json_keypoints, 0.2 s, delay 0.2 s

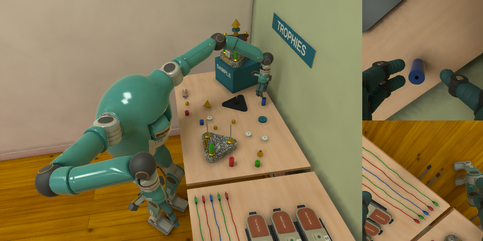R 433 -382 307, 0 1 -100, -99 14 0, 126, tips 0 -75 146, 12 74 147, -12 74 147. L 427 655 84, -1 0 -100, 9 100 0, 43, tips 0 31 145, 12 -30 146, -12 -30 146. Base. Camera 791 -642 1056, -47 58 -66, 83 54 -11
{"right": {"points": [432.3, -383.0, 427.1, 505.0, -392.4, 307.3, 360.3, -371.9, 306.9], "thumb": [0.0, -74.9, 145.6], "index": [11.5, 73.6, 146.7], "middle": [-11.5, 73.6, 146.7]}, "left": {"points": [427.9, 655.8, 204.4, 430.1, 686.8, 84.2, 424.2, 623.8, 84.5], "thumb": [0.0, 30.7, 145.3], "index": [11.5, -29.8, 146.2], "middle": [-11.5, -29.6, 146.0]}, "base": [0.0, 0.0, 0.000]}

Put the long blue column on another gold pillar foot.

{"right": {"points": [432.2, -383.4, 427.4, 504.9, -392.7, 307.6, 360.2, -372.2, 307.2]}, "left": {"points": [427.4, 655.8, 201.0, 429.6, 687.5, 81.0, 424.3, 624.1, 81.0], "thumb": [0.0, 31.2, 144.9], "index": [11.5, -30.6, 146.2], "middle": [-11.5, -29.7, 146.0]}, "base": [-0.1, 0.0, 0.000]}
